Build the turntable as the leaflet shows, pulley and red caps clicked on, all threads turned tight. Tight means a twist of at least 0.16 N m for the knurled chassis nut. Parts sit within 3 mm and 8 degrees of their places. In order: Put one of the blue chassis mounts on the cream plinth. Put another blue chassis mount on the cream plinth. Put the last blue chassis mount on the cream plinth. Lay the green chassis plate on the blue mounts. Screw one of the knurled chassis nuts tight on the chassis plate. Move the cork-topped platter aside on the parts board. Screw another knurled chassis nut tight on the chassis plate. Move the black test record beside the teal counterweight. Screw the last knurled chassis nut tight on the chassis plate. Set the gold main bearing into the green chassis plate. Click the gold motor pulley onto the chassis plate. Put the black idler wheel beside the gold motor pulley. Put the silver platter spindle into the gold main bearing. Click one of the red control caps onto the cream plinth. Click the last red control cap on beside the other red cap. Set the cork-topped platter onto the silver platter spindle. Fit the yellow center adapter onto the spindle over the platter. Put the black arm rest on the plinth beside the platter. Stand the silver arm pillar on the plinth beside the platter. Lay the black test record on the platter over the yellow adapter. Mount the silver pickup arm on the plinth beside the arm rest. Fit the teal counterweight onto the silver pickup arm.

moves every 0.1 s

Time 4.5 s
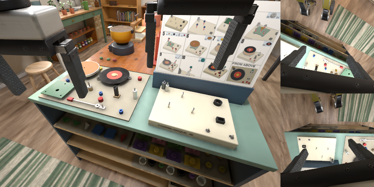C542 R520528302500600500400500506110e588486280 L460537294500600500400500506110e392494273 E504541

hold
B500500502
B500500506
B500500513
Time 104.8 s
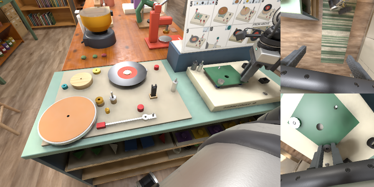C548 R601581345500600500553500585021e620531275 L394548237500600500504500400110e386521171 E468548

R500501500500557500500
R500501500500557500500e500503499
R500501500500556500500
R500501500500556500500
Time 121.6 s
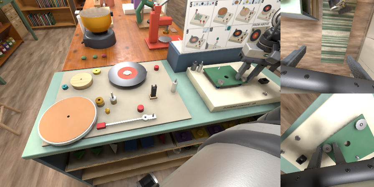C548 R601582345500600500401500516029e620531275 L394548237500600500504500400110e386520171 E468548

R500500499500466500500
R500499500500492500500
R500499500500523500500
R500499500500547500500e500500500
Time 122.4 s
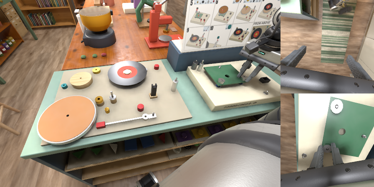C548 R601581345500600500453500588021e620530275 L394547237500600500504500400110e386520171 E468548

R500499500500558500500
R500499500500558500500e500501500
R501499500500557500500
R501499500500557500500e500502500
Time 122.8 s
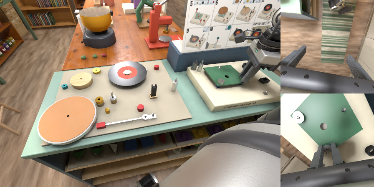C548 R601581345500600500537500593021e620531275 L394547237500600500504500400110e386520171 E468548

R500499500500558500500
R500499500500558500500e500500500
R500499500500557500500
R500499499500557500500e500502499
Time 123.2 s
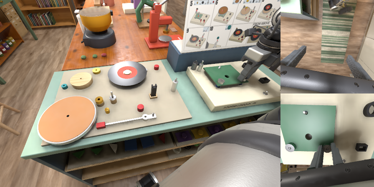C548 R601581345500600500595500531021e620531275 L394547237500600500504500400110e386520171 E468548

R500499499500557500500
R500499499500557500500e500503499
R500499499500558500500
R500499499500558500500
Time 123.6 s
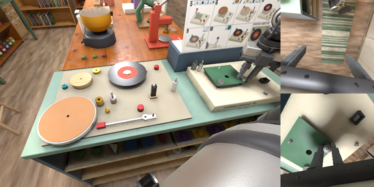C548 R601581345500600500585500447021e620532275 L394547237500600500504500400110e386520171 E468548

R500499499500557500500e500500500
R500499499500557500500
R500499500500558500500e500504499
R500499500500558500500
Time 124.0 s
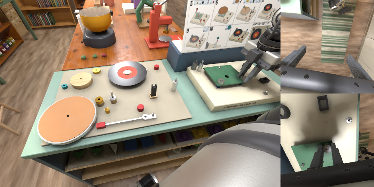C548 R601581345500600500513500401021e620532275 L394547237500600500504500400110e386520171 E468548

R500499500500557500500
R500499500500557500500e500501500
R500499500500557500500
R500499500500554500500e500503499
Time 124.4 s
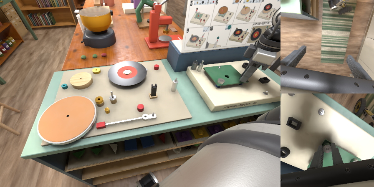C548 R601581345500600500434500425021e620532275 L394547237500600500504500400110e386520171 E468548

R500499500500534500500
hold
hold
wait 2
R500499500500500500510
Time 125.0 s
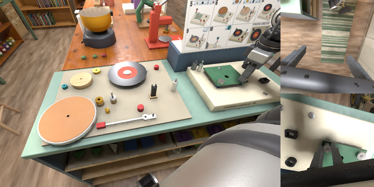C548 R601581345500600500420500440021e620533275 L394548237500600500504500400110e386520171 E468548

R500499500500497500508
R500499500500477500500
R500501500500455500500
R500501500500446500500e500500500
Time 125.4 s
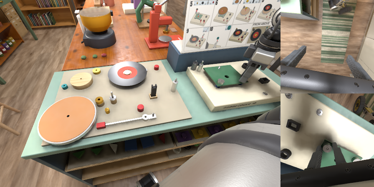C548 R601581345500600500446500416029e620532275 L394548237500600500504500400110e386520171 E468548

R500500500500444500500
R500500500500444500500e500500500
R500500500500444500500
R500500500500445500500e500502499
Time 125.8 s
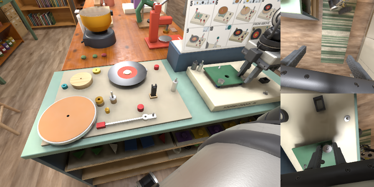C548 R601581345500600500527500404029e620531275 L394547237500600500504500400110e386520171 E468548

R500500500500445500500
R500500500500444500500
R500500500500444500500e500499500
R499499500500445500500
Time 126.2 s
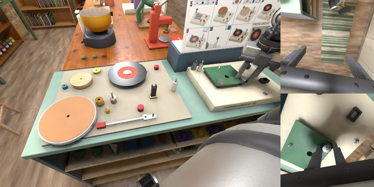C548 R601581345500600500590500456029e620531275 L394548237500600500504500400110e386520171 E468548

R500500500500445500500e500500500
R500500500500444500500
R500500500500444500500e500502499
R500500500500444500500
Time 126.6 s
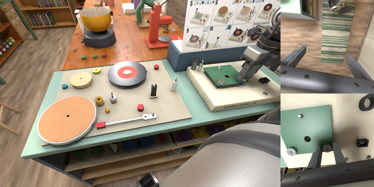C548 R601581345500600500592500538029e620531275 L394547237500600500504500400110e386520171 E468548

R500500500500445500500
R500500500500445500500e500499500
R500500500500444500500
R500500500500444500500e500503499
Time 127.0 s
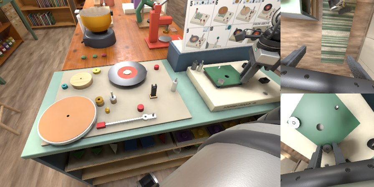C548 R601581345500600500532500595029e620530275 L394547237500600500504500400110e386520171 E468548

R500500499500445500500
R500500500499445500500
R500500500499444500500e500500500
R500500500500444500500
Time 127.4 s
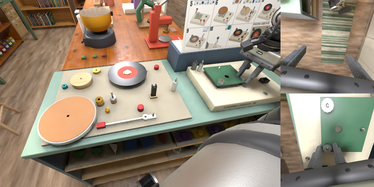C548 R601581345500600500451500587029e620531275 L394547237500600500504500400110e386520171 E468548

R500500500500448500482
R500500500500468500500
R500500500500492500500e500504499
R500500500500520500500
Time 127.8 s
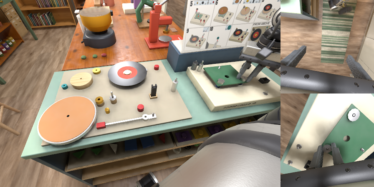C548 R601581345500600500416500554023e620531275 L394547237500600500504500400110e386520171 E468548

R500500500500543500500
R500500500500552500500e500499500
R500500500500553500500
R500500500500553500500e500503499
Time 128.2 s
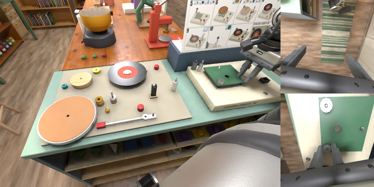C548 R601581345500600500472500596023e620530275 L394547237500600500504500400110e386520171 E468548

R500500500500553500500
R500500500500553500500
R500500500500553500500e500503499
R500500500500553500500
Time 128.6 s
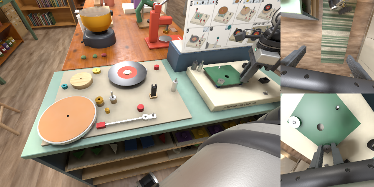C548 R601581345500600500550500587023e620531275 L394547237500600500504500400110e386520171 E468548

R500500500500553500500
R500500500500553500500e500500500
R500500499500553500500
R500500499500553500500e500502499
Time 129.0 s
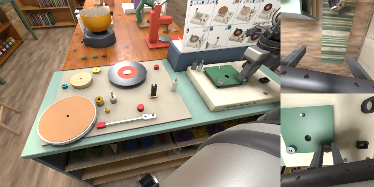C548 R601581345500600500597500524023e620531275 L394547237500600500504500400110e386520171 E468548

R500500499500553500500
R500500499500553500500e500502499
R500500499500553500500
R500500499500553500500
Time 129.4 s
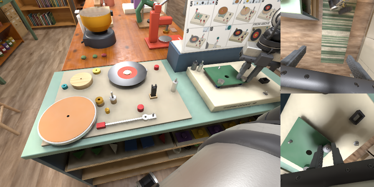C548 R601581345500600500584500446023e620532275 L394548237500600500504500400110e386520171 E468548

R500500499500553500500e500501500
R500500500500553500500
R500500500500550500500e500501500
R500500500500532500500
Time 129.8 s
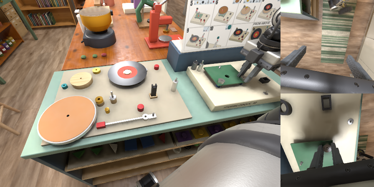C548 R601581345500600500523500403021e620531275 L394547237500600500504500400110e386520171 E468548

hold
hold
R501500500
R501500500500504500500
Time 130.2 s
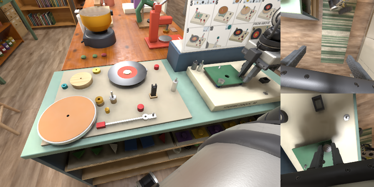C548 R601581345500600500514500401021e620531275 L394547237500600500504500400110e386520171 E468548

R501500500500513500500
R501500500500521500500
R501500500500519500500e499503502
R500500500500514500500
